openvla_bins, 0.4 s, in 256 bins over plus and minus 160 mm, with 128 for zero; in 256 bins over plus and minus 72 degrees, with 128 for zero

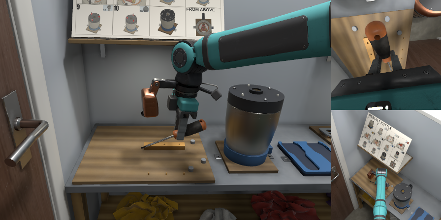R 40 67 699, -12 91 39, 18 41 -90, 26. Base. Camera 451, 3 -91 -41

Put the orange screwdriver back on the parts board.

112 165 140 126 129 145 37 128 128 128
